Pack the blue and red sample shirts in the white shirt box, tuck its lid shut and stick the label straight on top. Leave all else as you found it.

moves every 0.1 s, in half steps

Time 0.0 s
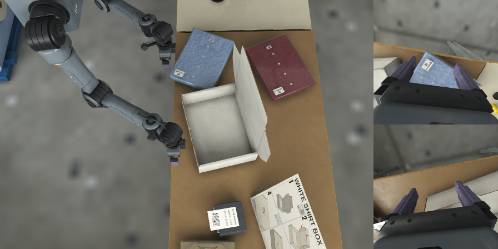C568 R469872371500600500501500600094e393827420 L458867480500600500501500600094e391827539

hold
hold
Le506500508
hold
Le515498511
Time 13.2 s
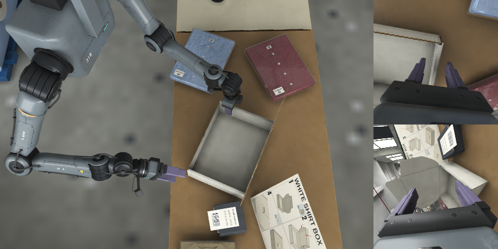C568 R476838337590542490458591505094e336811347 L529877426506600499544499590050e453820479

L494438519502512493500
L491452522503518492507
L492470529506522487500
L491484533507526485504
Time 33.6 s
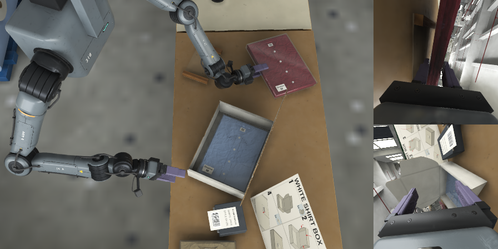C568 R476838337590542490458591505094e336811347 L571880476590519538518402507034e481803500

L472446489501502497500
L445456480501504497500
L425470473500504500500
L411478468500504500500
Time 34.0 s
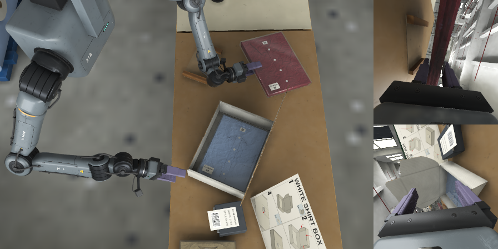C568 R476838337590542491458591505094e336811347 L560870472591520536519402507034e488795508

L405480463502504499500
L409478462500506500500
L416472459501508502500
L430460456501512504500e524456478
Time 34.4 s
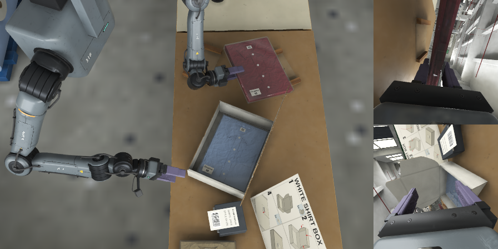C568 R476838337590542490458591505094e336811347 L540865463592522531521402506034e493787503

L442448449501518504500e524448491
L455434444500524506500e525440503
L467426440501528508500e524438512
L475428433501530508500e518448514
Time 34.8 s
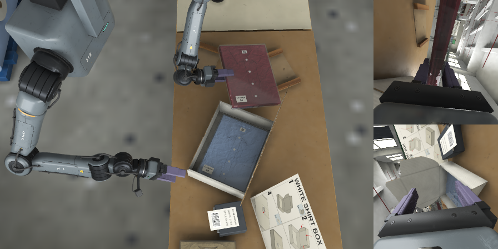C568 R476838337590542490458591505094e336811347 L529852451595527515528404501034e498774504

L476432426498530507500e513456506
L476446419498530507500
L475460411501528508500
L471476402501526508500
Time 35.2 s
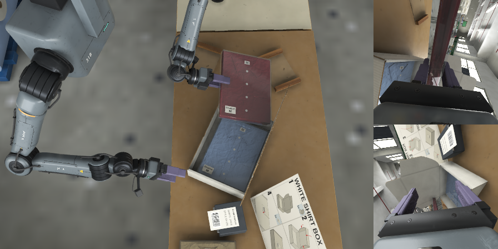C568 R476838337590542490458591505094e336811347 L523840434594535493534406494034e500768504

L470490398498524507500
L469498394498522505500
L470500392500522504500
L470500392500524506500
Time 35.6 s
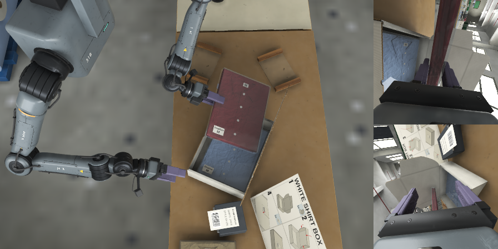C568 R476838337590542490458591505094e336811347 L516840410589540477538408488034e498773496

L469500396500524506500
L473500412498520505500
L479500433499514503500
L490498463
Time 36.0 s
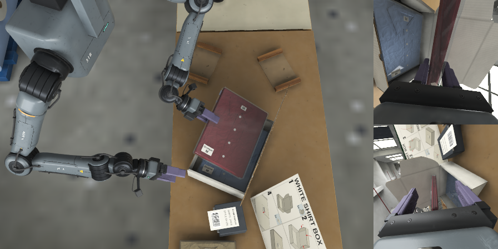C568 R476838337590542490458591505094e336811347 L510840391582544464540410482034e495778488

hold
L500498500497500499500
hold
L502500499
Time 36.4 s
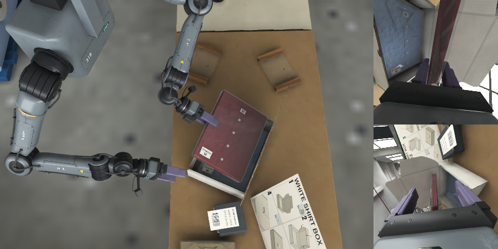C568 R476838337590542490458591505094e336811347 L510840389582545463541410482034e495778487

L506514498
L511532496
L515552494
L518564491
